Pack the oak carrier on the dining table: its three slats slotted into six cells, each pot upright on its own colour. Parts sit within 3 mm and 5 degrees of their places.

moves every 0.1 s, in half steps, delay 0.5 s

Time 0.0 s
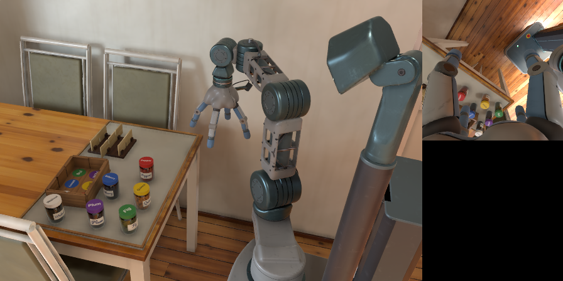C533 R513662521500600500469500405160t500407658i593500658m500593658r407500658e550606465

hold
B500500498
B500500491
B500500481
B500500471
R501500501 B500500463
B500500456
B500500449
B500500442
R503500500 B500500436
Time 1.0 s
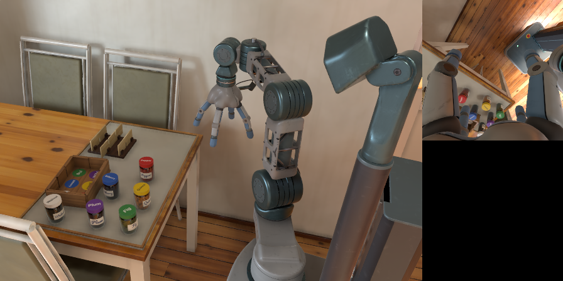C533 R517662523500600500465500406160t500407658i593500658m500593658r407500658e551606466

B500500432
B500500428
B500500424
B500500421
B500500420
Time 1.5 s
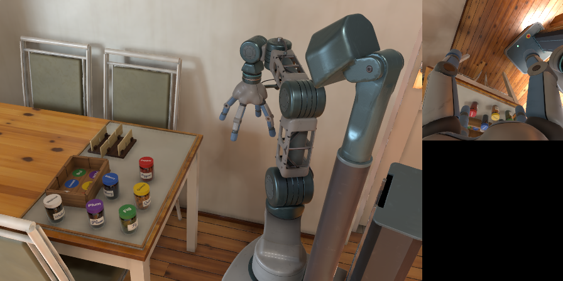C533 R539662530500600500448500415160t500407658i593500658m500593658r407500658e561606468

B500500420
B500500420
B500500422
B500500426
B500500430
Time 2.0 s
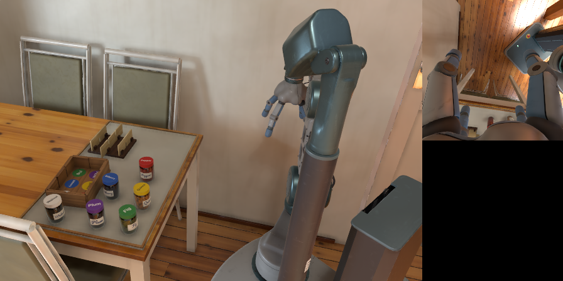C533 R573662533500600500426500433160t500407658i593500658m500593658r407500658e576606467

B500500434
B500500440
B500500447
B500500455
R498500500 B500500462
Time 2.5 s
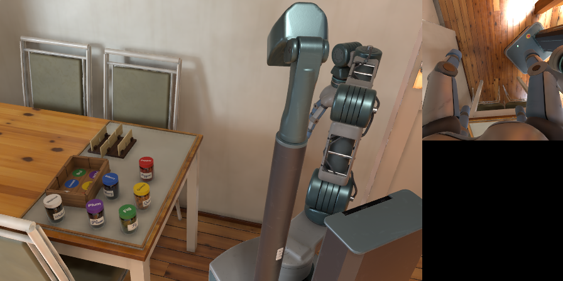C533 R608662526500600500409500458160t500407658i593500658m500593658r407500658e591606461

B500500470
B500500479
B500500488
R499498502 B501500496
B507500500
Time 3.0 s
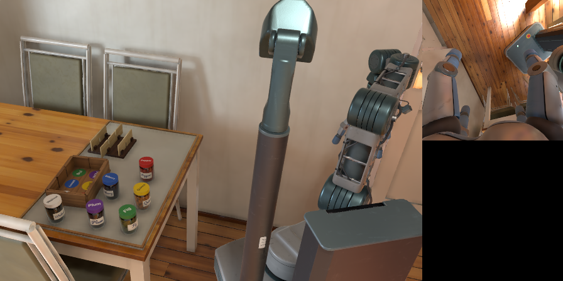C533 R630662514500600500402500478160t500407658i593500658m500593658r407500658e601606455

B518500501
B530500501
B539500500
B547500500
B555500500
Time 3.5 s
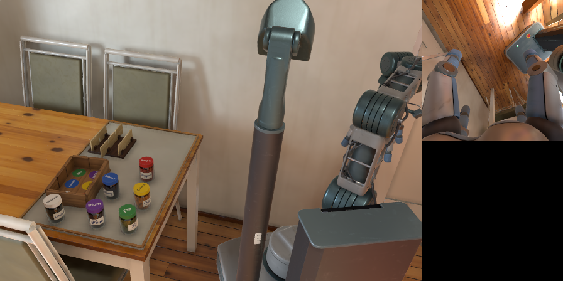C533 R636662511500600500401500484160t500407658i593500658m500593658r407500658e603606452

B560500500
B563500500
B565500500
B564500500
B561500499
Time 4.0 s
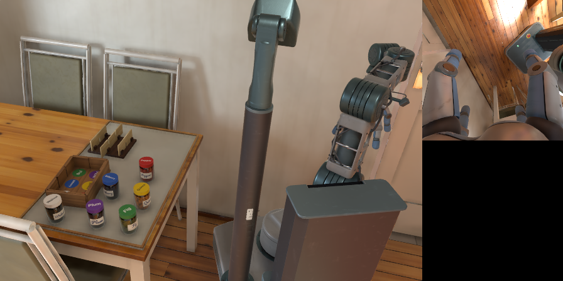C533 R632662531500600500401500484160t500407658i593500658m500593658r407500658e601606470

R499500498 B557500499
B550500500
B542500500
B533500500
B522500500
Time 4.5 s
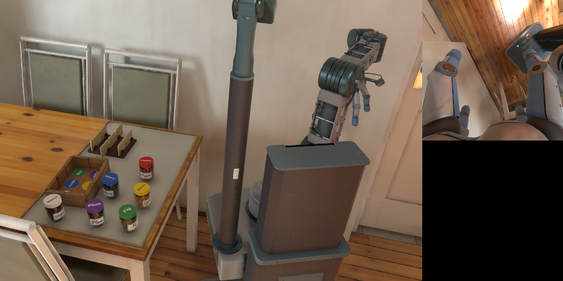C533 R627662567500600500401500483160t500407658i593500658m500593658r407500658e595606504

B511500500
B503500503
B500500509
B501500519
B503500529
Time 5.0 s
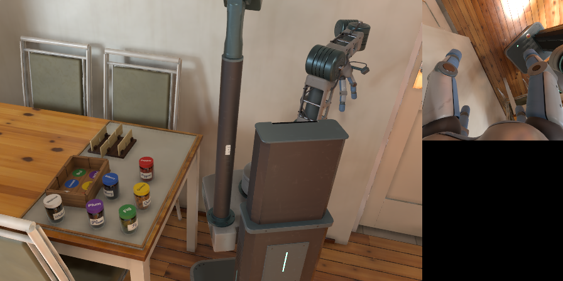C533 R623662590500600500401500484160t500407658i593500658m500593658r407500658e591606530

B503500538
R498500500 B504500546
B505500553
R498500502 B505500559
B506500565
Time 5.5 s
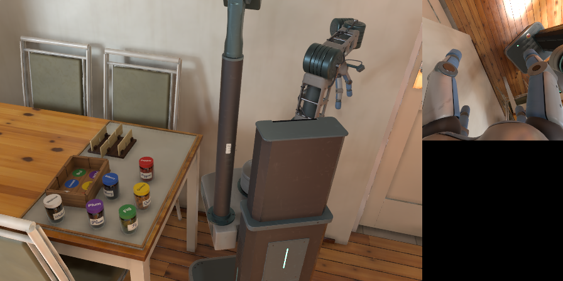C533 R619662594500600500402500480160t500407658i593500658m500593658r407500658e590606534

B507500570
B507500574
R498498500 B507501577
B507501579
R498500500 B507501580
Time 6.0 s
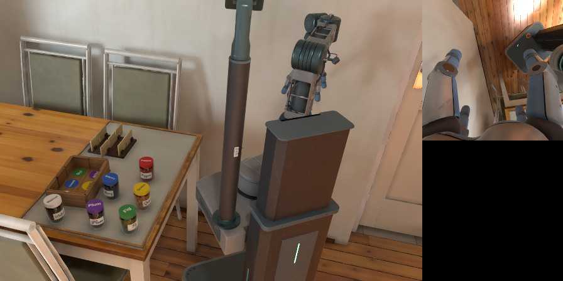C533 R597662608500600500408500461160t500407658i593500658m500593658r407500658e581606543

B507501580
B507501578
B507501575
B507501572
B506501567
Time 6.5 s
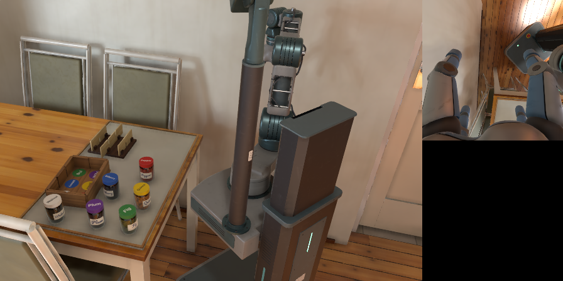C533 R561662620500600500423500436160t500407658i593500658m500593658r407500658e565606552

B506500561
B505500555
B504500548
R502500501 B504500540
B503500531
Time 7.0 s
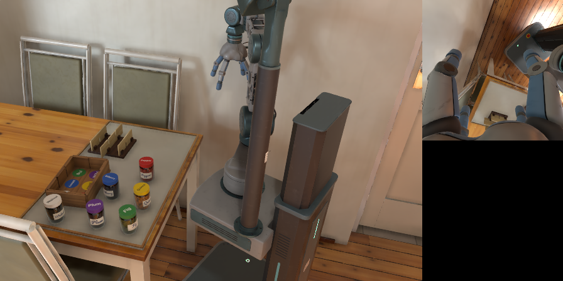C533 R524662620500600500445500416160t500407658i593500658m500593658r407500658e547606557

R502500501 B502500523
B501500514
R503500500
hold
hold
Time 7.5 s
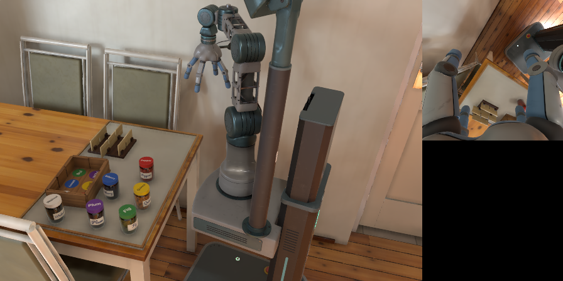C533 R500662615500600500462500408160t500407658i593500658m500593658r407500658e534606557

hold
R497500500t500501500i499500500m500499500r501500500
R489498497500498500500t500512500i488500500m500488500r512500500e480500483
R477496495500496500500e470498468
R466496492500494500500t500511499i489500499m500489499r511500499e475500465
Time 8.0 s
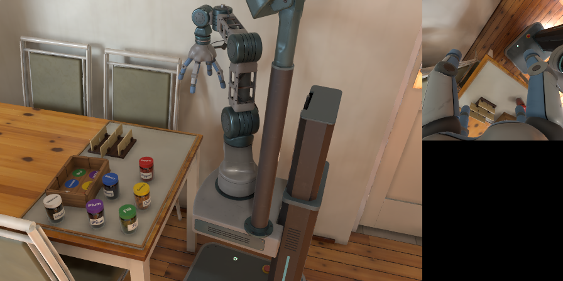C533 R496662614500600500465500406160t500407658i593500658m500593658r407500658e531606557

R447502486500488500500t500511499i490500499m500490499r510500499e484500485
R422510478500480500500t500512500i489500500m500489500r511500500e479502502
R403520477501476499500t500513500i488500500m500488500r512500500
R396530476501472499500t500513500i488500500m500488500r512500500
R398536477501472501500t500512500i488500500m500488500r512500500
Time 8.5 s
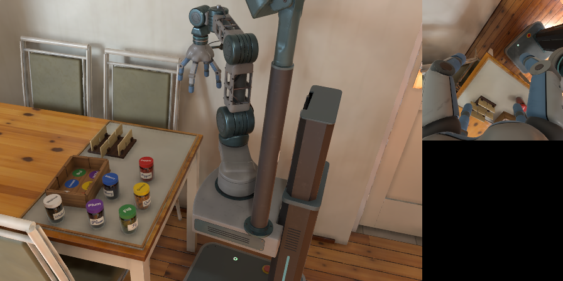C533 R493662613500600500467500406145t500418658i583500658m500583658r417500658e527606553

R399540478501472501500t500512500i488500500m500488500r512500500
R400542477500474500500t500512500i488500500m500488500r512500500
R400544477500474500500t500512500i488500500m500488500r512500500
R402546478501474501500t500512500i488500500m500488500r512500500
R405546478500472503500t500512500i488500500m500488500r512500500
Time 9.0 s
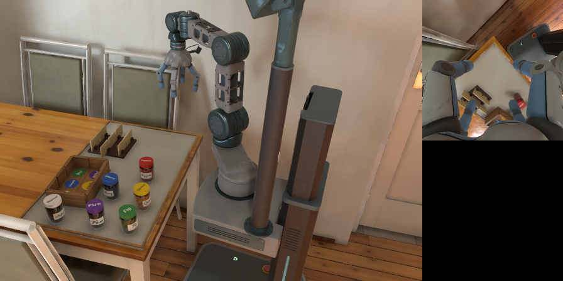C533 R470668608501600500487500401110t500437657i566500658m500566658r434500658e519606554

R405550478500472503500t500512500i488500500m500488500r512500500
R405552478501474501500t500512500i488500500m500487500r512500500
R406554480501474501500t500512500i487500500m500487500r513500500
R409558480500472503500t500505500i487500500m500487500r513500500
R413564481500472503500t500505500i489500500m500493500r511500500
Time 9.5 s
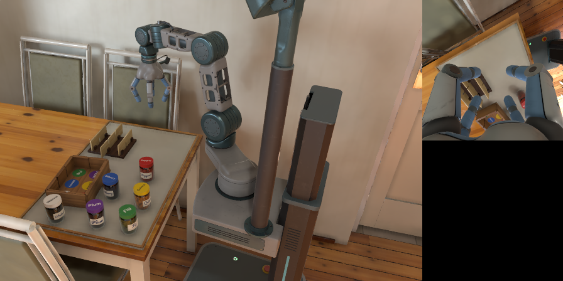C533 R443680602501600500512500401073t500456657i548500658m500548658r452500658e502608559

R418566482501474501500t500503500i494500500m500494500r506500500
R432566485501478501500t500504499i495500498m500495498r505500498
R449562490500480503500t500510496i486500494m500484494r514500494
R470550496500486503500t500501500i499500500m500499500r501500500
R487538499
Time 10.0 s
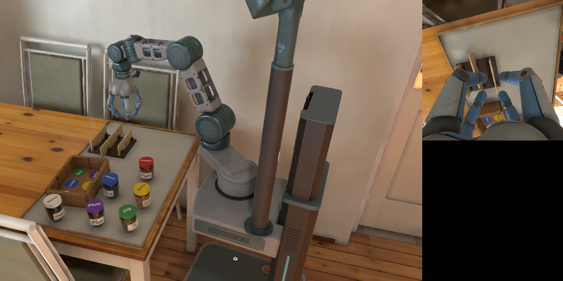C533 R418695596501600500537500407038t500472658i530500658m500530658r470500658e482614562

R497520500t500495502m500506503
R500504500500500500500
hold
R500500500
R500502500t500505500i496500500m500495500r505500500
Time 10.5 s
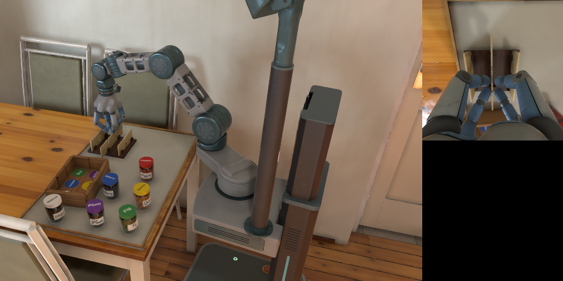C533 R404711593500600500553500415022t500479656i520500655m500520656r480500656e466623564

R500516500
R500530500t500505500i495500500m500494500r505500500
R499532501t500505500i495500500m500494500r505500500
R500526503t500505500i495500500m500495500r505500500
R501516501t500505500i495500500m500494500r505500500
R500508500t500505500i495500500m500494500r505500500
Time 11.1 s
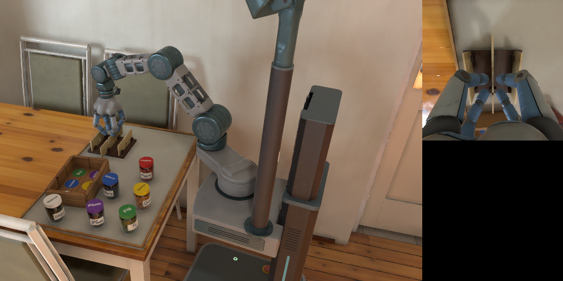C533 R403712593500600500553500415028t500476657i523500657m500524658r477500657e465624564

Rt500503500i495500500m500499500r505500500
Rt500505498i493500497m500492496r507500497
Rt500514491i479500486m500477485r522500486
Rt500523484i466500474m500464473r534500474
Rt500525483i464500472m500462470r536500471
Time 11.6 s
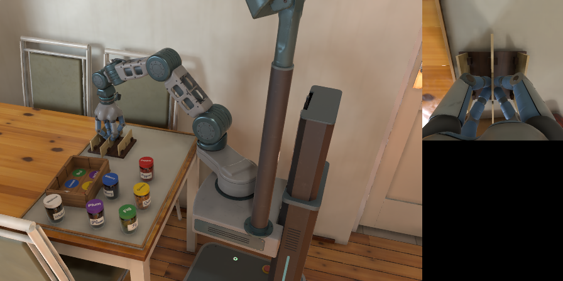C533 R403719593500600500553500415012t500485658i516500657m500515658r485500657e464626565

Rt500523484
R500496500i466500473
R500480500
R501460499
R498440493e518488495
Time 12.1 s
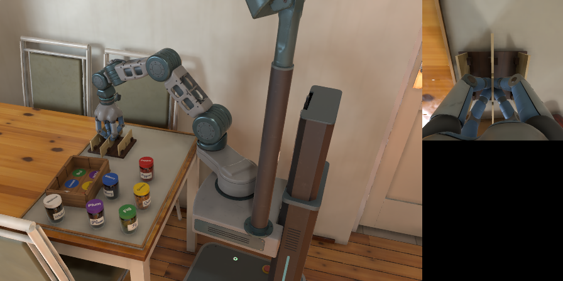C533 R403719593500600500553500415005t500488656i512500656m500512657r488500657e464626565

R494428480e515484487
R490438449497498500500
R481458416497494500500
R478476402497494500500
R476484397497496500500
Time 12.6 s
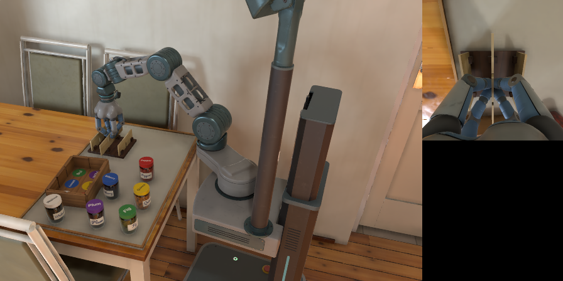C533 R403715593500600500553500415004t500489656i512500656m500512657r489500656e465625564

R478490399497496500500
R476492397497494500500
R476496397
R476498397497496500500
R476502400497494500500
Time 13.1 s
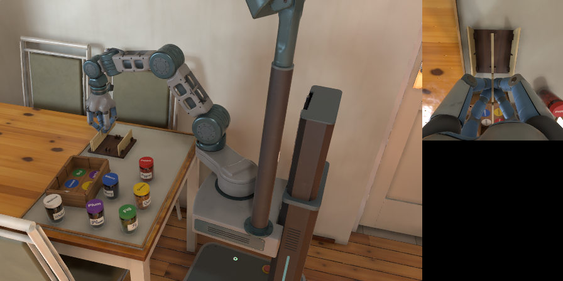C533 R400701577500600499555499417004t500489656i512500656m500512657r489500656e467620557

R476506403497494500500
R480508414497496500500
R484510430
R490514452
R494516469499498501500
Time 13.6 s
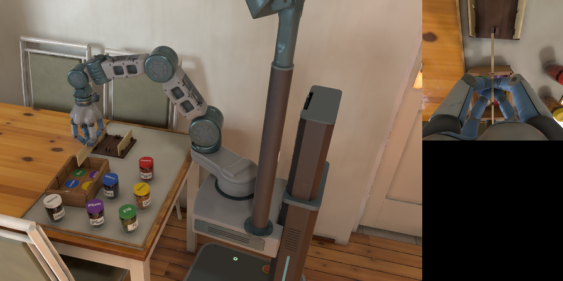C533 R393700549500600497558498419004t500489656i512500656m500512657r489500656e464618545

R497510486
hold
hold
R500508503497500500500
R500516503
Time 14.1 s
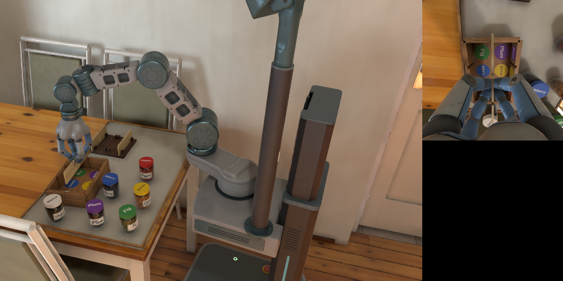C533 R389702528500600496561497421004t500489656i512500656m500512657r489500656e458619535

R500518503
R500514500499500501500
R500510503
R502508504
R502512504
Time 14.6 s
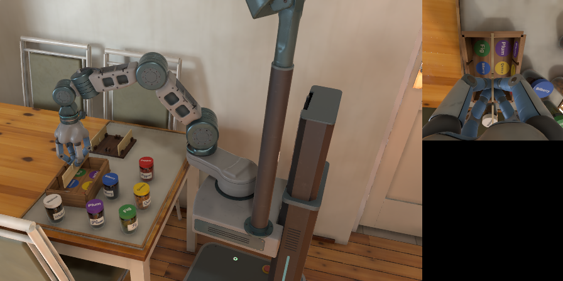C533 R388704526499600494562496421004t500489656i512500656m500512657r489500656e458620535

R500516500
R500526497506500500500
R500536494508500500500
R498540496507500498500
R500540497504500498500
